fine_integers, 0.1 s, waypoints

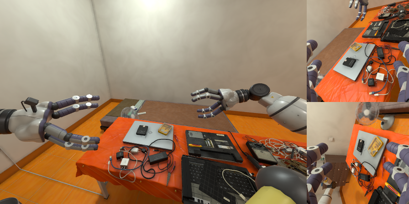R 657 -616 277, 62 67 -42, -5 -50 -87, 150, tips 29 -89 235, 29 86 235, -29 87 235, -29 -86 235. L 666 47 348, 5 -95 -30, -92 7 -38, 202, tips 29 117 235, 29 -117 234, -29 -117 234, -29 117 234. Camera 192 -39 633, 81 -38 -44, -42 -91 0
65733,-61636,27718,-20156,4497,-6704,15009,2948,-8927,23463,2948,8642,23469,-2948,8655,23468,-2948,-8639,23471,66579,4726,34789,12139,-17442,13260,20170,2948,11689,23451,2948,-11691,23447,-2948,-11691,23447,-2948,11691,23447

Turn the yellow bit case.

68675,-57286,25310,-19456,9808,-2212,14635,2948,-8778,23492,2948,8729,23501,-2948,8758,23498,-2948,-8727,23502,66598,4742,34772,12139,-17432,13266,20170,2948,11689,23451,2948,-11692,23447,-2948,-11692,23447,-2948,11692,23447
